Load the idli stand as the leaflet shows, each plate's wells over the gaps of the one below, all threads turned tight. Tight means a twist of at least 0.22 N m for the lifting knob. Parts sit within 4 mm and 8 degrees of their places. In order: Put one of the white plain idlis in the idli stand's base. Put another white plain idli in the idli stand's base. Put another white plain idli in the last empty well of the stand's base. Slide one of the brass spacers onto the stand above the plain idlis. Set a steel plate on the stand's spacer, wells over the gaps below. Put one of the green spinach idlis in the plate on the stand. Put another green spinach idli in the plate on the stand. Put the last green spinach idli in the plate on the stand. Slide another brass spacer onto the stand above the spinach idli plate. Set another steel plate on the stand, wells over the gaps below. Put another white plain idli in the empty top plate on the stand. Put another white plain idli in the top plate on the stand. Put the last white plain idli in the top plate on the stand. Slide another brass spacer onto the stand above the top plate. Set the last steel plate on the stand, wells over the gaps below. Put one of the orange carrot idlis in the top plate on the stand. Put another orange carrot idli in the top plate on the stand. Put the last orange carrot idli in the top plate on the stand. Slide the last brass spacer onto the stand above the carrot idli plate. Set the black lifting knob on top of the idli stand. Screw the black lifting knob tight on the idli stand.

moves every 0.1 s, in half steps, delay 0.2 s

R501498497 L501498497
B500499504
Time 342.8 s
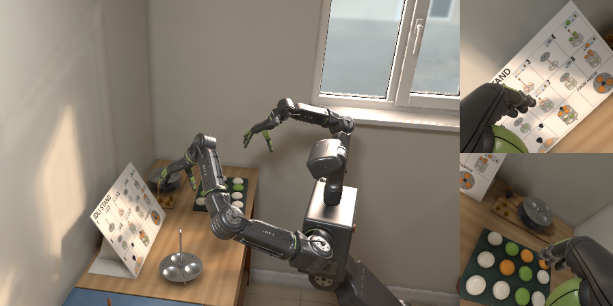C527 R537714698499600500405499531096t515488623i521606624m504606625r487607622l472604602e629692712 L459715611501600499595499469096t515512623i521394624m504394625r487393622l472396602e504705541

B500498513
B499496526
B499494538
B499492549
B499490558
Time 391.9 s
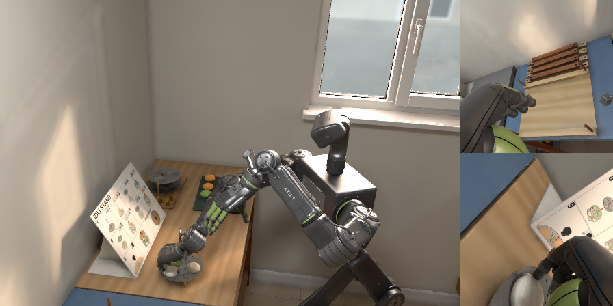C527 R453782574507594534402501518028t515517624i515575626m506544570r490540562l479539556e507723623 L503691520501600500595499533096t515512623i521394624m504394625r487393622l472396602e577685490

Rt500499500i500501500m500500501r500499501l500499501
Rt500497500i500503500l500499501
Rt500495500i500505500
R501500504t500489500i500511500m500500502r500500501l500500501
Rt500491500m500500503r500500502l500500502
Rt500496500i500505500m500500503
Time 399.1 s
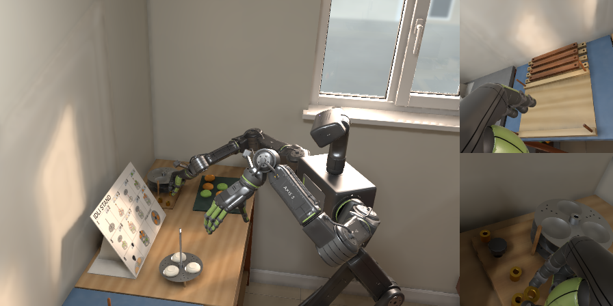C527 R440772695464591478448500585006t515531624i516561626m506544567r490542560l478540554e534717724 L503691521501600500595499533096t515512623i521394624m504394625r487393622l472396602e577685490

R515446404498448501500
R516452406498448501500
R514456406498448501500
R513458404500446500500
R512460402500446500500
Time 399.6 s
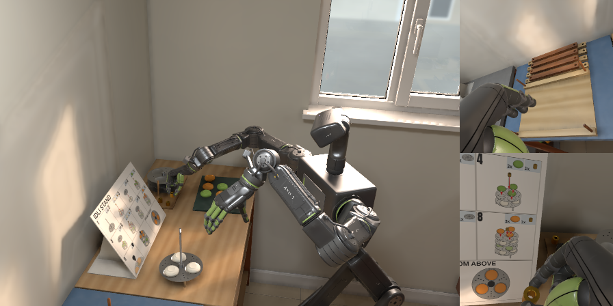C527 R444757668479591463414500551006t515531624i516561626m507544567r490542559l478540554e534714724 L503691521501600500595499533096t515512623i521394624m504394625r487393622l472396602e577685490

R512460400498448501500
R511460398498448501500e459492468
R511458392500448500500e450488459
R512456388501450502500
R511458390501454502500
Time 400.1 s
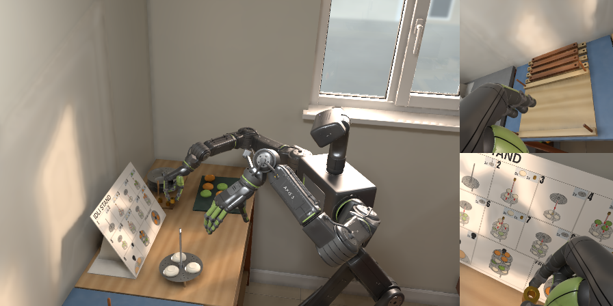C527 R448746640500590457400501502006t515531624i516561626m507544567r490542559l478540554e525713718 L503690521501600500595499533096t515512623i521394624m504394625r487393622l472396602e577684490

R509458397500462500500
R508468422500474500500
R506476450498486501500
R503486476498494501500
hold
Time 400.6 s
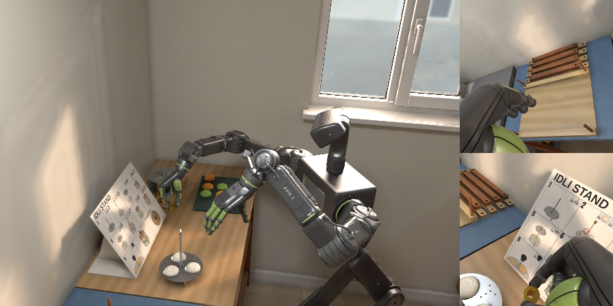C527 R450737614514591460405501468006t515531624i516561626m507544567r490542559l478540554e512711702 L503691520501600500595499533096t515512623i521394624m504394625r487393622l472396602e577684490

hold
hold
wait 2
R502498501
hold
R502498501
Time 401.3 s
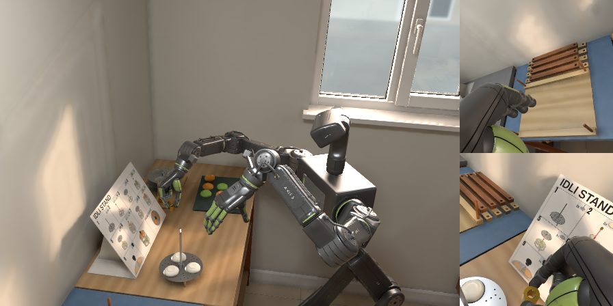C527 R450736612515590460406500466006t515531624i516561626m507544567r490542559l478540554e510711700 L503691520501600500595499533096t515512623i521394624m504394625r487393622l472396602e577684490

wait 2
R512496478
R522494449e484492474
R531494422e477486459
R534492406
R532494417
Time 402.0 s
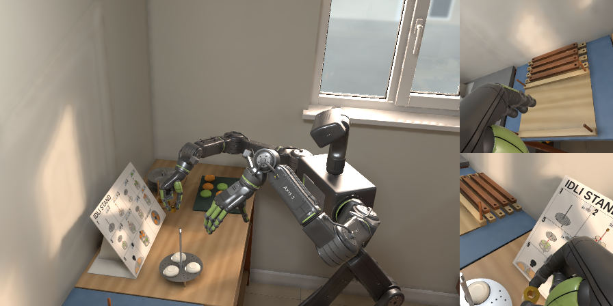C527 R452736607515590460406500466006t515531624i516561626m507544567r490542559l478540554e509710698 L503691521501600500595499533096t515512623i521394624m504394625r487393622l472396602e577684490

R525494443
R515498475
R507498494
hold
hold
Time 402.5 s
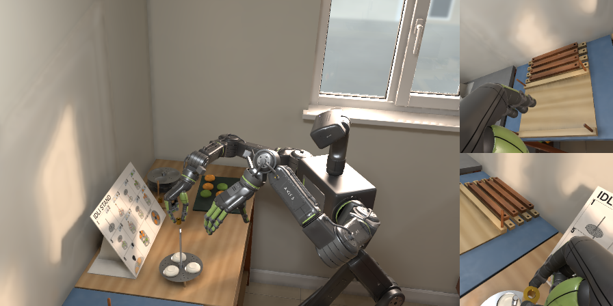C527 R459735589515591460406500466006t515531624i516561626m507544567r490542559l478540554e504708687 L503691520501600500595499533096t515512623i521394624m504394625r487393622l472396602e576685490

R505498490
R511500480
R511506480
R509508487
R505508494
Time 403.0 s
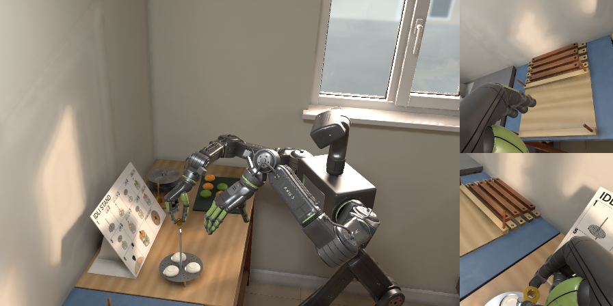C527 R460735587515590460406500466006t515531624i516561626m507544567r490542559l478540554e503708685 L503691521501600500595499533096t515512623i521394624m504394625r487393622l472396602e577685490

R502506499
R501506502
R502506501
R502508501
R502508501
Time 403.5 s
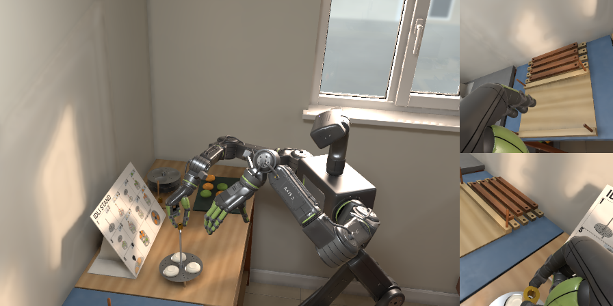C527 R461738585515590460406500466006t515531624i516561626m507544567r490542559l478540554e503709684 L503691520501600500595499533096t515512623i521394624m504394625r487393622l472396602e577685490

hold
hold
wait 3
R501496502
Rt502507498
hold
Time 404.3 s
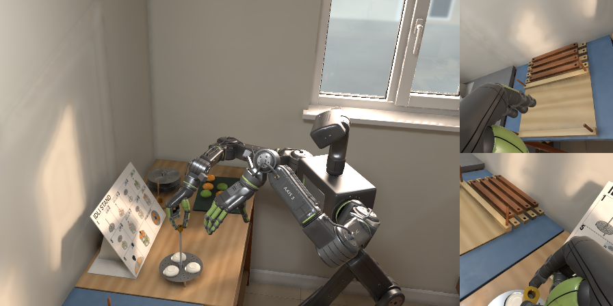C527 R461740585515590460406500466006t515531624i516561626m507544567r490542559l478540554e503710684 L503691520501600500595499533096t515512623i521394624m504394625r487393622l472396602e577685490

hold
R502514501
R504534501
R504556501
R502568501e501524502
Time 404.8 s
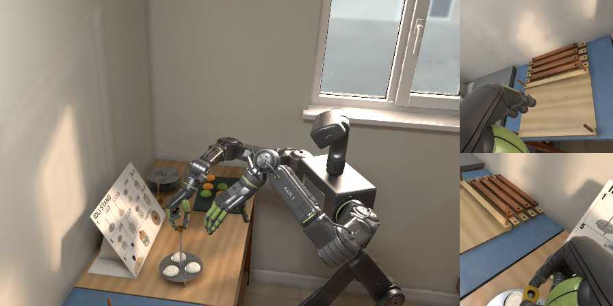C527 R460742585514591460406500466006t516531624i516561626m507544567r490542559l478540554e503711684 L503691520501600500595499533096t515512623i521394624m504394625r487393622l472396602e577685490

R502574501
R502572499
R504574499
R504574499
R502568501
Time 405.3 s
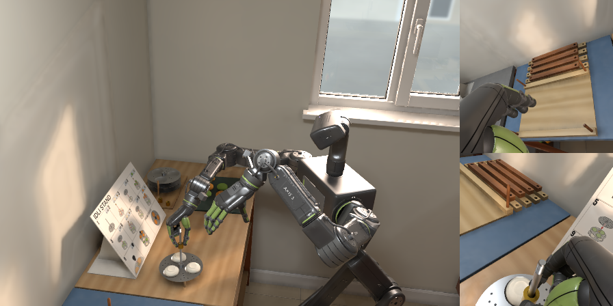C527 R461764585515591460406500466006t516531624i516561626m507544567r490542559l478540554e503721685 L503691520501600500595499533096t515512623i521394624m504394625r487393622l472396602e576685490

R502560501t500506498
R502540501
R502518501t500505499i501495499e500502494
R502506501t500502500i500498500e501498498
Rt501499500i500501500
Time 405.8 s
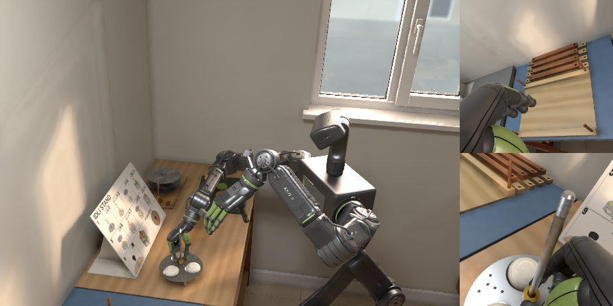C527 R461778585515591460406500466006t516531624i516561626m507544567r490542559l478540554e504727685 L503691520501600500595499533096t515512623i521394624m504394625r487393622l472396602e576685490

Rt501497500i500503500
Rt501495500i500505499
Rt499491500i499509499m500500502r500500502l500500502
Rt499494500i499507500m500501504l501498503
Rt499497500
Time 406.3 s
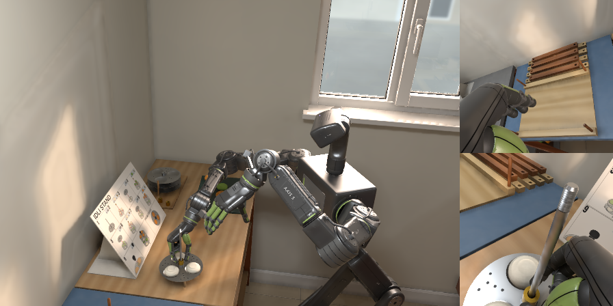C527 R461778585514591460406500466012t517527624i516565625m507544567r490542559l478540554e504727684 L503691520501600500595499533096t515512623i521394624m504394625r487393622l472396602e577685490

Rm500501503r500500502l501499503
hold
Rm500500502r500500502
Rr500500502
Rl500501501
R501496504m500499501r500500502
R498488521r500499501
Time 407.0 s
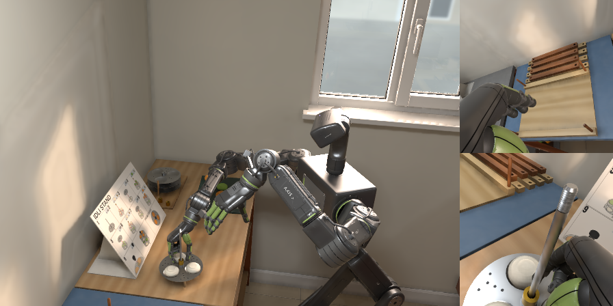C527 R461778585514591460406500466021t515522624i515571626m507545572r490542564l479538559e504727684 L503691520501600500595499533096t515512623i521394624m504394625r487393622l472396602e577684490

R492478544t499499500i500501500m500499501r500499501
R484470574500504500500m500500501
R479466596500510500500t500499500
R477464611500514500500e536472571
R477464618500516500500e542472571
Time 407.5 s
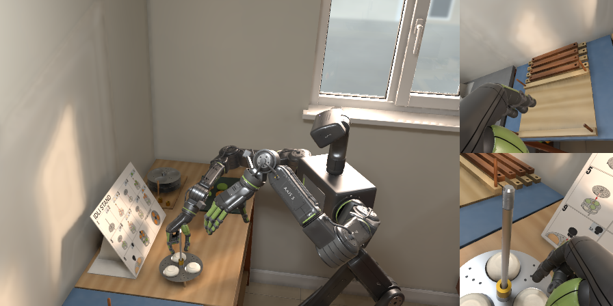C527 R458774597513591460405500469021t515522624i515572626m507544574r490541566l479539559e507725692 L503691520501600500595499533096t515512623i521394624m504394625r487393622l472396602e577684490

R475468620500518500500e547478567
R475474620500520500500e550480562
R477478620500522500500
R477480620500522500500
R475482620500522500500
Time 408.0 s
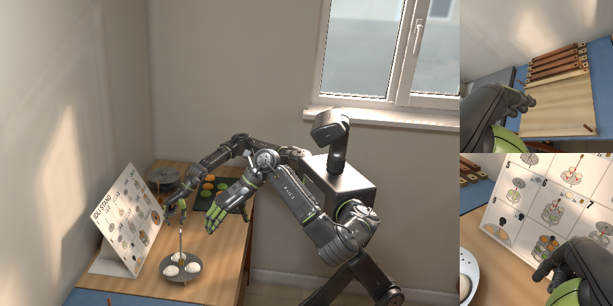C527 R450766630506590458401500486022t515522624i515573626m507544574r490541566l479539559e519718712 L503691521501600500595499533096t515512623i521394624m504394625r487393622l472396602e577685490

R476486622502524499500
R476490622502526499500
R478494621500526500500
R478496621500524500500
R478496621500524500500
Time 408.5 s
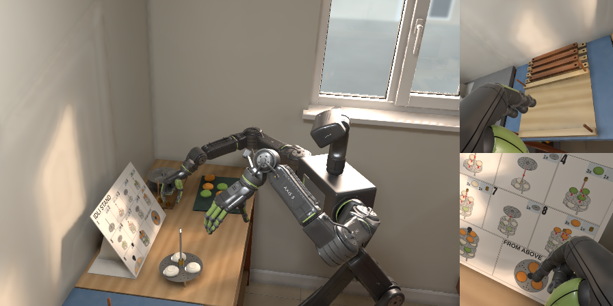C527 R443762664497590457400500509022t515522624i515573626m507544574r490541566l479539559e533715723 L503691521501600500595499533096t515512623i521394624m504394625r487393622l472396602e577685490

R478500621502524499500
R477502620502524499500
R475502620501524502500
R478506621501522502500
R478506621502520499500
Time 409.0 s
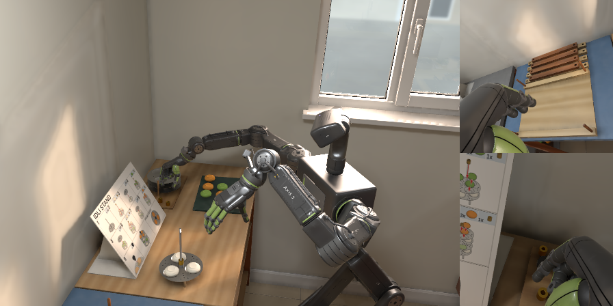C527 R435763702486590459406501533022t515522624i515573626m507544574r490541566l479539559e540714728 L503691521501600500595499533096t515512623i521394624m504394625r487393622l472396602e577685490

R475504618502520499500e476500489
R475502610501516502500
R475498599501514502500
R483500574502510499500
R489496547502506501500
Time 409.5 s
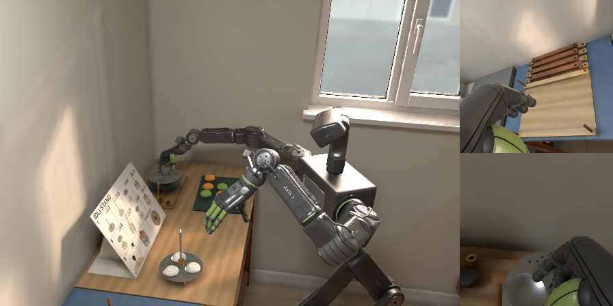C527 R428765731480590462412501547022t515522624i515573626m507544574r490541566l479539559e535715725 L503691521501600500595499533096t515512623i521394624m504394625r487393622l472396602e577685490

R496494522
R502494506
hold
hold
hold
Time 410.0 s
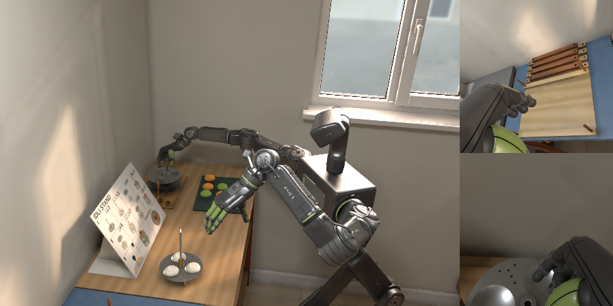C527 R425765740479590463414500550022t515522624i515573626m507544574r490541566l479539559e529717720 L503691521501600500595499533096t515512623i521394624m504394625r487393622l472396602e577685490

hold
R503498497
R505496494
R505496496
hold
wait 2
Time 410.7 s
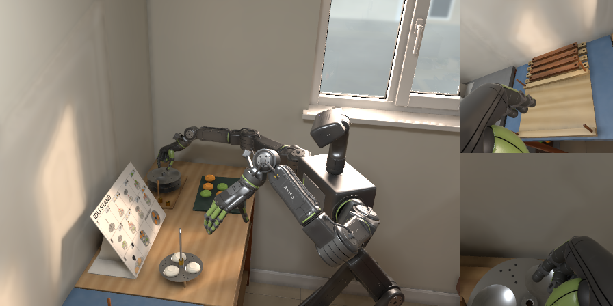C527 R426765739478590463414500550022t515522624i515573626m507544574r490541566l479539559e529717721 L503691521501600500595499533096t515512623i521394624m504394625r487393622l472396602e577685490

R502514499
R502530501t500504500i500495500
R504532499i501494499m500500499
R503526497500500500500t500504500i500494500m499500500
R503512497t500504500i500494500
